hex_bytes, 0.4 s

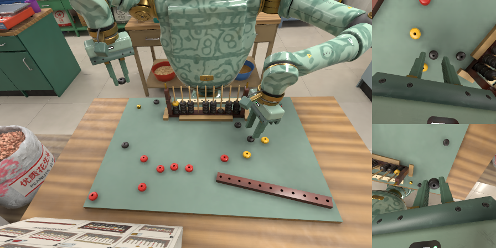R -217 325 502, -1 100 0, -91 0 -40, 22. L 176 491 425, -17 98 -5, -26 0 96, 36. Base. Camera 563, -6 73 69, 100 8 0

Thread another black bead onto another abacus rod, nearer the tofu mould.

61EA2871C81781098BFFF800800800800800800AC6800800800
